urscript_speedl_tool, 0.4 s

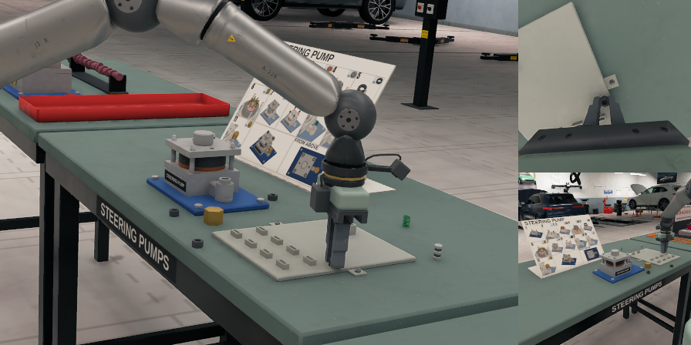R 151 446 1230, 0 100 0, 24 0 -97, 16. Base. Camera 460, 2 25 97, 100 -7 0

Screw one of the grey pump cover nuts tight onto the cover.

speedl(in_tool([-0.026, -0.120, -0.063, 0.00, 0.00, -0.49]), a=5)
rq_move(255)
set_base([0.000, 0.000, 0.000])
